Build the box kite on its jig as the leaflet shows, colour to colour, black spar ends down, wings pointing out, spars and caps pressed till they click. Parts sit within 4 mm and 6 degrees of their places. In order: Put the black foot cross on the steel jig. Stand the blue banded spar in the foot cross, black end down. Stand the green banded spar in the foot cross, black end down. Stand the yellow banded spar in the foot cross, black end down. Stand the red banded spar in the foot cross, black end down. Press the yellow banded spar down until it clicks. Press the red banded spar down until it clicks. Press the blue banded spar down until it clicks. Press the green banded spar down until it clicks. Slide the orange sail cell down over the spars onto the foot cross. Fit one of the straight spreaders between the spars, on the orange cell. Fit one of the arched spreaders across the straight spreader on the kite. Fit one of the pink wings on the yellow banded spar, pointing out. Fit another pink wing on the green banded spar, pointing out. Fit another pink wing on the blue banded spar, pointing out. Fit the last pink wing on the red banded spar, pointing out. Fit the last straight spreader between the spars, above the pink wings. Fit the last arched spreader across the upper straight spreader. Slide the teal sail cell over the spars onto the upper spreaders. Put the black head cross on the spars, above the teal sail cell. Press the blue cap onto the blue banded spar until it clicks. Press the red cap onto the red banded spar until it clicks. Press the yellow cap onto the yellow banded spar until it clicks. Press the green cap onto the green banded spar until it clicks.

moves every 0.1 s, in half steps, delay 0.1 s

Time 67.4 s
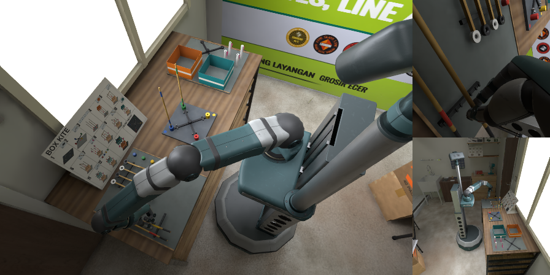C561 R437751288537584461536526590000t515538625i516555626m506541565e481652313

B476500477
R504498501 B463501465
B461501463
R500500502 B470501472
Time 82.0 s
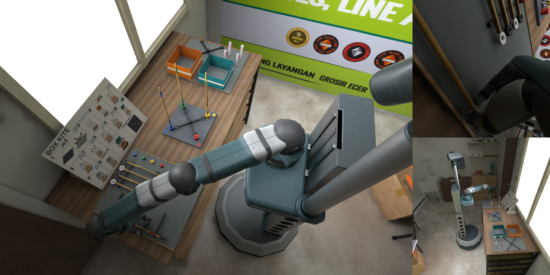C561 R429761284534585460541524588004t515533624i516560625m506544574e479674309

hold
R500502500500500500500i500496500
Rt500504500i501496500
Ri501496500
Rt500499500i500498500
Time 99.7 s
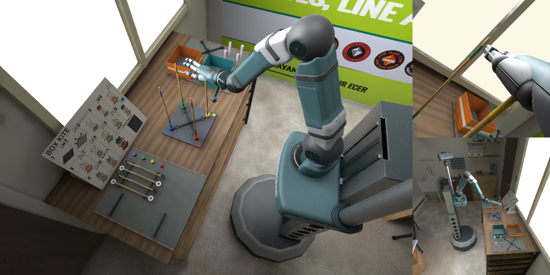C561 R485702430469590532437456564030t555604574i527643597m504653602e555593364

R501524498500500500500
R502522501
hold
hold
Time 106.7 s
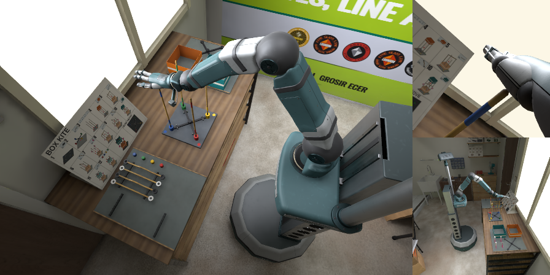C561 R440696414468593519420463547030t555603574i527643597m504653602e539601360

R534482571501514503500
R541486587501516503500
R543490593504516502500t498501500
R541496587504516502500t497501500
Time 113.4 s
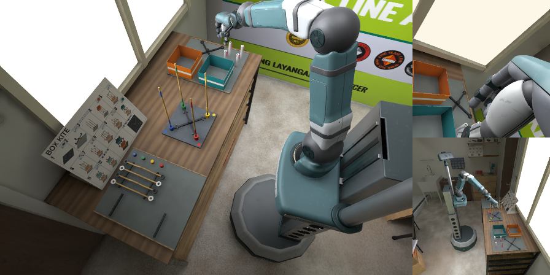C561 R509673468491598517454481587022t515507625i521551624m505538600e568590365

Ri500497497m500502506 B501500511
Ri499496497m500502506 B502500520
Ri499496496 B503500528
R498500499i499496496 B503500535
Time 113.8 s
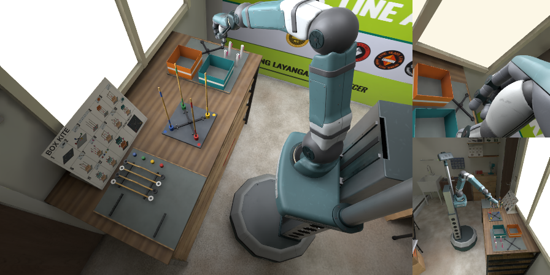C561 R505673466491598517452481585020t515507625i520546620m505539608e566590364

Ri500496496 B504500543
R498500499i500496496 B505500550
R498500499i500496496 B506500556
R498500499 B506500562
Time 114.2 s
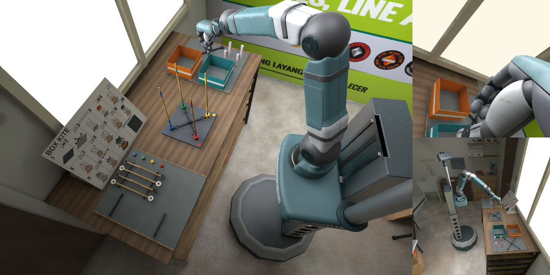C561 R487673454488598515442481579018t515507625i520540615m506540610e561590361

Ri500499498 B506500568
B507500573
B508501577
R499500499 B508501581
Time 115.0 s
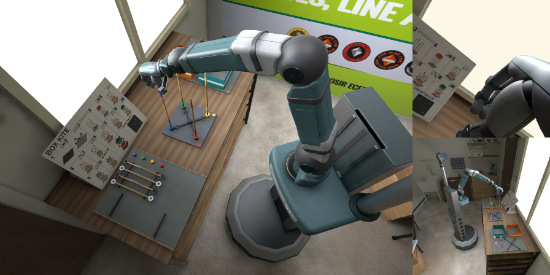C561 R439673395483598509414481547017t515507625i520538612m506540610e545590342

B508501586
B508501585
R500500500500500500500 B508501583
B508501580
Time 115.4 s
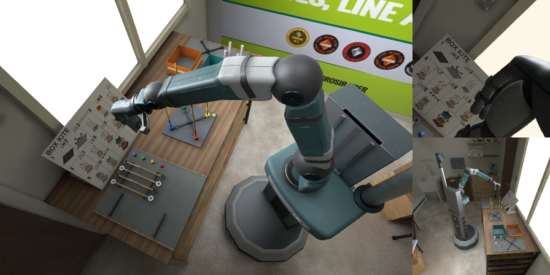C561 R426673359482598505406481527017t515507625i520538612m506540610e540590329

R500500500 B507501576
B507501572
B507501567
B506500562
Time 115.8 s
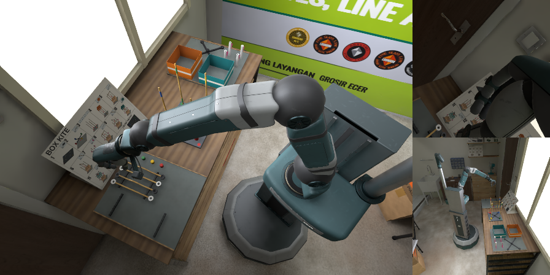C561 R420673315481598500402481502017t515507625i520538612m506540610e539590316

B505500556
B505500550
B504500543
R498502500 B503500535
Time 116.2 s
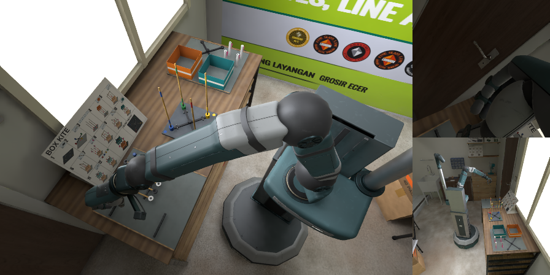C561 R423673286481598497403481486017t515507625i520538612m506540610e540590307

B502500527
B502500520
R500500500 B501500512
R500500502
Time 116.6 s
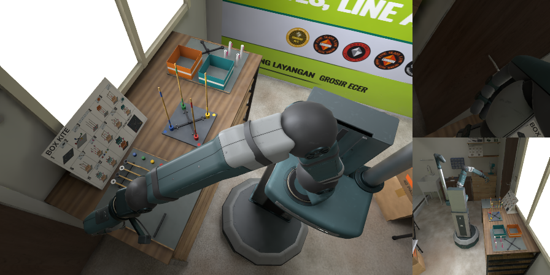C561 R426673271481598496404481477017t515507625i520538612m506540610e541590302

B495500501
B487500501
B478500503
B471500505
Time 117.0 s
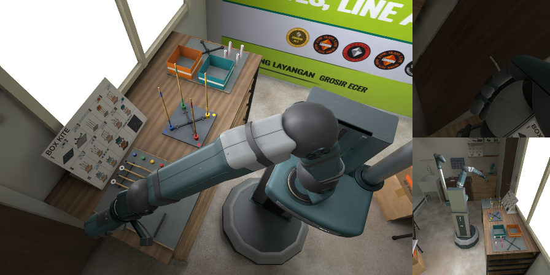C561 R427673272482598496405481477017t515507625i520538612m506540610e542590304

B464500507
B458500509
B451500510
B445500511
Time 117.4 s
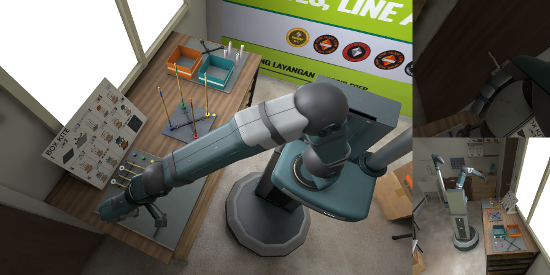C561 R435673282482598495405481475017t515507625i520538612m506540610e549590316

B440499511
B436499512
B432499511
B429499511
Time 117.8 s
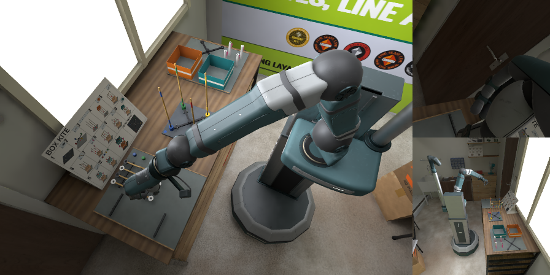C561 R447673296482598495406481472017t515507625i520538612m506540610e561590336

B427499512
B425499513
B425499513
B426499513
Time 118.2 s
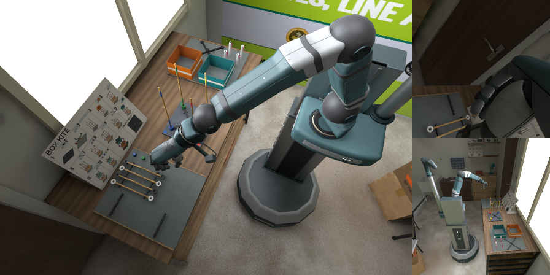C561 R464673321482598494407481469017t515507625i520538612m506540610e575590362

B427499512
B429499512
B432499511
B436499511
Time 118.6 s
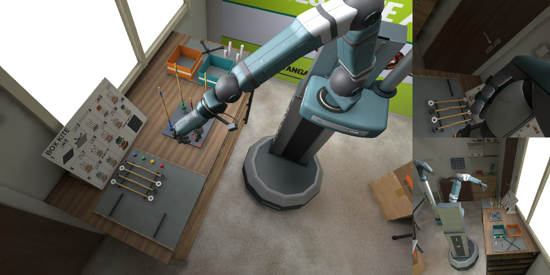C561 R479673343482598493408481465017t515507625i520538612m506540610e588590389

B441500510
B446500509
B452500508
B458500508
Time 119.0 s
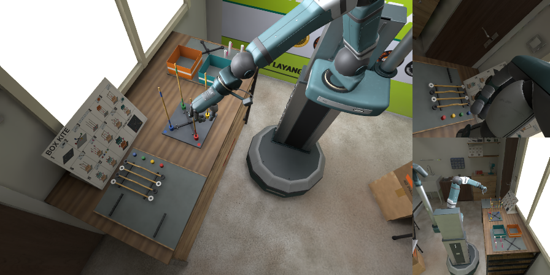C561 R490673363482598493409481463017t515507625i520538612m506540610e598590411

B465500507
B472500506
R499500497 B479500504
B487500502
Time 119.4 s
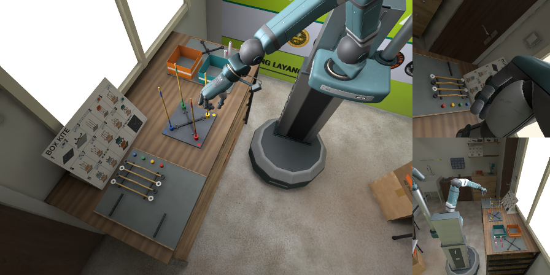C561 R497673373482598492410481461017t515507625i520538612m506540610e604590425

hold
hold
hold
hold
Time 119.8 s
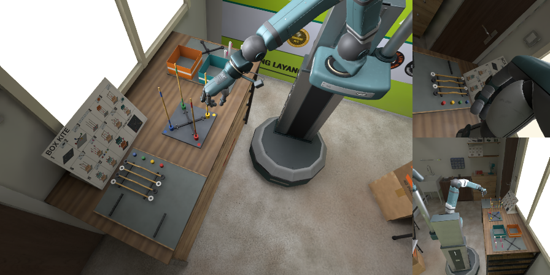C561 R499673376482598492410481460017t515507625i520538612m506540610e606590428

R498500506
R486512520501504498500
R470524544502510494500
R453538572503514493500
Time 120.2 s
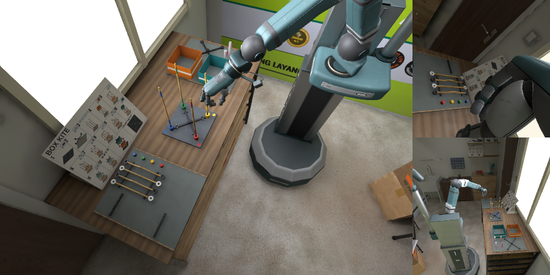C561 R498674378483598493410481461017t515507625i520538612m506540610e605590428

R440546591505518493500
R436554602505520491500
R434554606504520489500
R436554606504518491500
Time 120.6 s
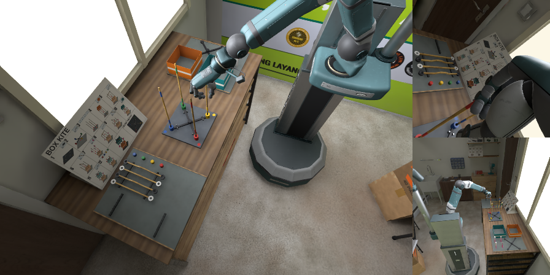C561 R488682392487599497405487470017t515507625i520538612m506540610e595595430

R440556608504518491500
R453554606503516493500
R471550600502516494500
R497546593503514497500
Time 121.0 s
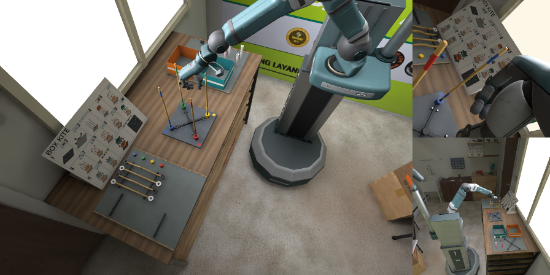C561 R476693414495600501401495483017t515507625i520538612m506540610e583603435

R519548591503514499500
R524550601501516496500
R516550611498520493500
R504552619498522489500
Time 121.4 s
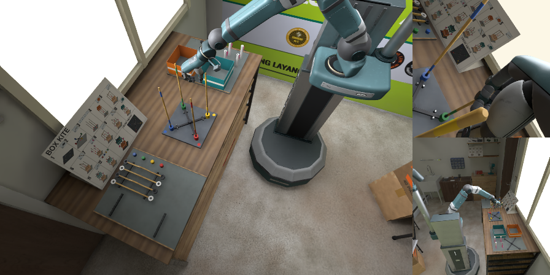C561 R477705436498600502400498496017t515507625i520538612m506540610e580605441

R496554625498524489500
R490556627498524489500
R488554628498524489500
R488554628497522486500
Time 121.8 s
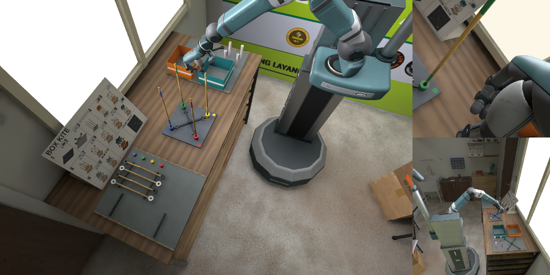C561 R476716460507600500401507513017t515507625i520538612m506540610e574612451

R490554629497522486500
R490556629496520488500
R489556624496520488500
R491556614496518488500
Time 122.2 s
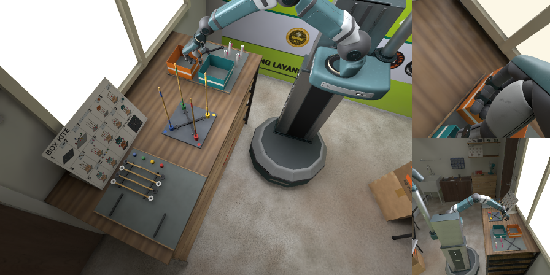C561 R474728486517598495406517528017t515507625i520538612m506540610e567626463

R494552600497514490500
R496542573498510495500
R498530544499506497500
R499516521
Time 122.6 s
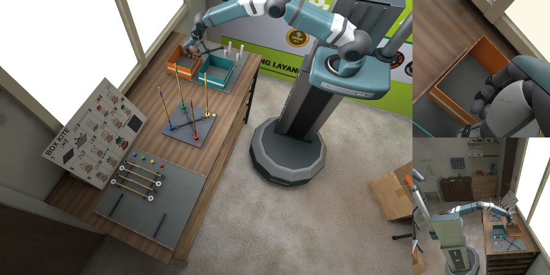C561 R473739506524597490411526537017t515507625i520538612m506540610e562644473

hold
hold
hold
hold
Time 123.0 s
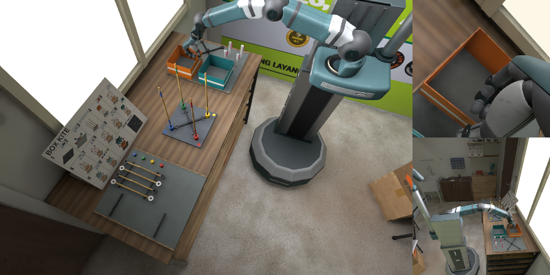C561 R473741509524597490411526538017t515507625i520538612m506540610e562647475

R496522500
R492544499
R494550500
R498540499
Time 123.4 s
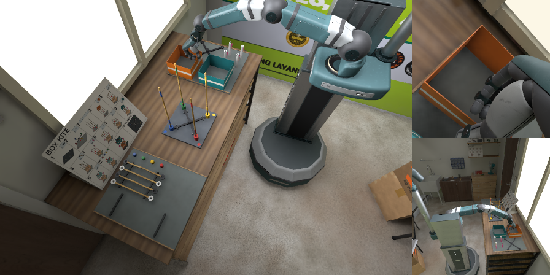C561 R472744509524597490411526538017t515507625i520538612m506540610e561652475

R505528498
R508518497
R505508498
hold
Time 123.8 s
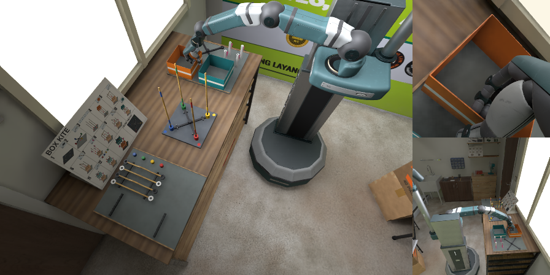C561 R472752509524597490411526538017t515507625i520538612m506540610e560655475

hold
hold
Rt499523500
Rt499522500
Rt500522500
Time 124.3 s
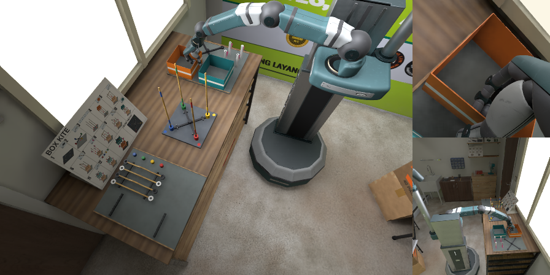C561 R472752508524597490411526538016t515508625i520538612m506540610e561655475

Rt501515499
Rt502519498
Rt502521496m500499499
Rt503524494i500496498m500497498
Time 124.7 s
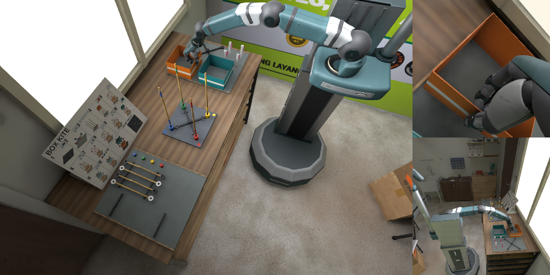C561 R473752508523597490411526538000t514528626i520539612m505541610e561655475

Rt504529491i499493496m500495496
Rt505532488i498490494m500493495
Rt506535485i498489493m499491494
hold
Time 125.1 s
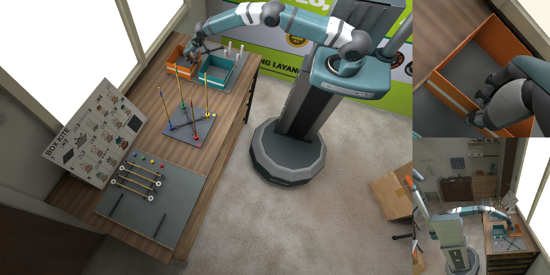C561 R472751508523597490411525538000t514531626i520541614m505542611e561654475

hold
R503482499t501509498i499494496m501496498
R505458498t502514496i500492493m501494496
R511442493t503519494i500489491m501493495
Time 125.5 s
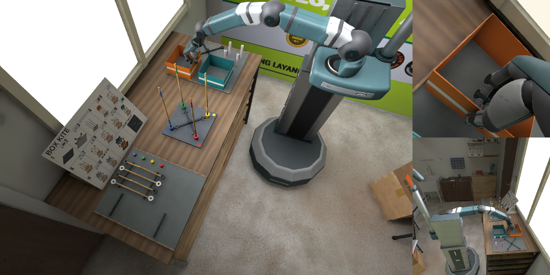C561 R472750508523597490411525538000t514531626i520541614m505542611e561653475

R519434490t503524492i501487489m502492493
R528420483500502500500t503528490i501487488m501492492
R537404476499500502500t502531489i499487489
R546394470501498503500
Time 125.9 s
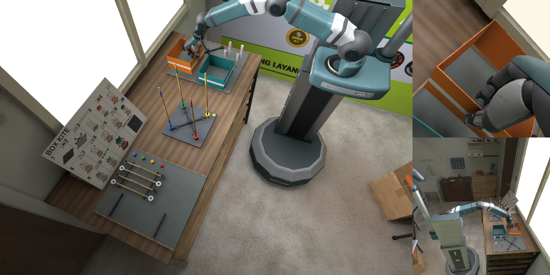C561 R476737506523597490411525538000t515530626i520540613m505540610e564639473

R551390468
R553392467500498500500
R553392467500496500500t501512497i500496498m500499499
R555392467502496501500t501517495i499494497m500499498
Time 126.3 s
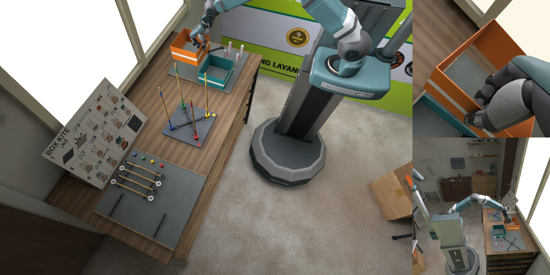C561 R486715500521597491410523538000t515530626i520540613m505541610e575616468

R555392467t501523493i499493495m499498498
R555390467500498500500t501527491i498490493m499496497
R553390469500498500500t502528491i498489491m499494496
R552390470500498500500t502529491i498487490m500492495
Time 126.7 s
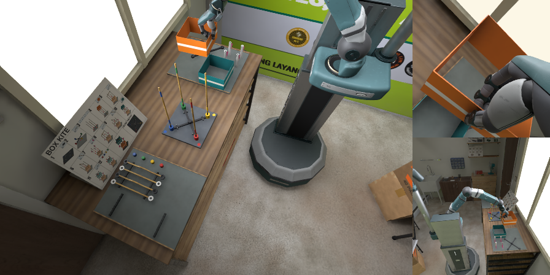C561 R498692493520598492409521536000t514531626i520540614m505542611e590599461

R552392470500498500500
R547398473499498502500
R542410475
R532430482500498500500
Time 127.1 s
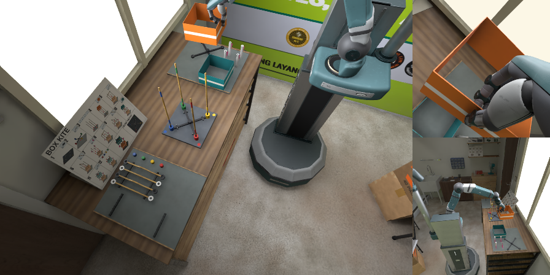C561 R508670487518598493408519535000t514530626i520540614m505542611e606589454

R521454489
R508478495
R501492498
hold
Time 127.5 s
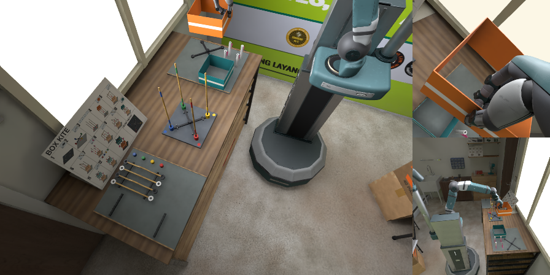C561 R513660484518598494408519534000t514530626i520540614m505542611e613587451

R500500500
hold
B505500500
B515500499
